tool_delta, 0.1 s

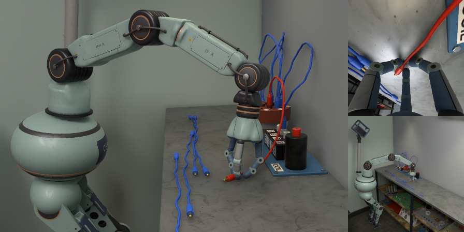R 153 416 970, -15 98 -12, 59 -1 -81, 16, tips 0 -17 146, 13 8 145, -14 8 147. Base. Camera 432, -1 25 97, 100 5 0

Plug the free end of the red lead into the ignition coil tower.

R499500502500500500494t500501500i498499501m503498499
